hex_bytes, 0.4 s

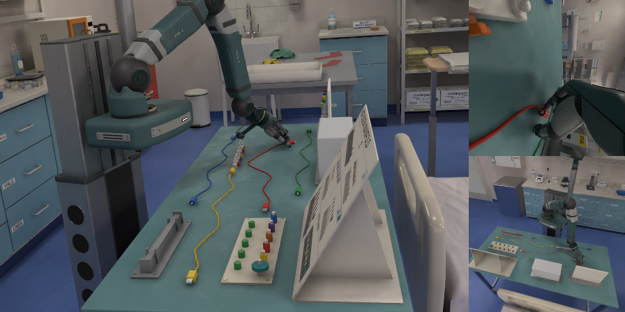R 145 542 1906, 68 73 -11, 16 0 99, 22, tips 14 21 124, 15 73 125, 6 44 74. Base. Camera 554, -2 29 96, 100 8 0

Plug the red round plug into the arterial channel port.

80B808804800800800CF38018497FB8017C4800800800800800800800
